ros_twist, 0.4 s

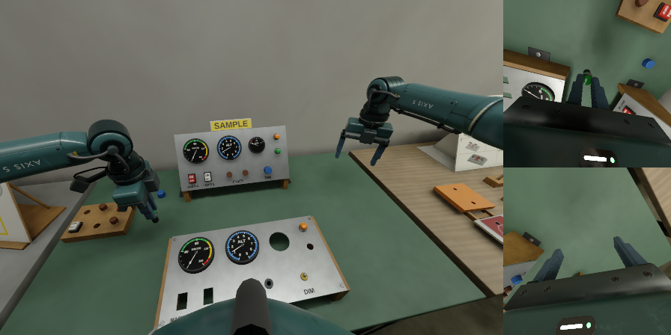R 591 -334 165, -1 0 -100, -39 -92 0, 94. L 406 256 137, 0 0 -100, 97 23 0, 16. Base. Head 0 40. Camera 114 0 523, 77 0 -64, 0 -100 0

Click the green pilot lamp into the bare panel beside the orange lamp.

right_twist: {linear: {x: 0.000, y: 0.000, z: 0.000}, angular: {x: 0.00, y: 0.00, z: 0.00}}
right_gripper: {position: 0.094}
left_twist: {linear: {x: -0.052, y: -0.287, z: 0.020}, angular: {x: -0.01, y: -0.01, z: 0.02}}
left_gripper: {position: 0.000}
cmd_vel: {linear: {x: 0.000, y: 0.000}, angular: {z: 0.000}}
head: {pan: 0.00, tilt: 0.00}
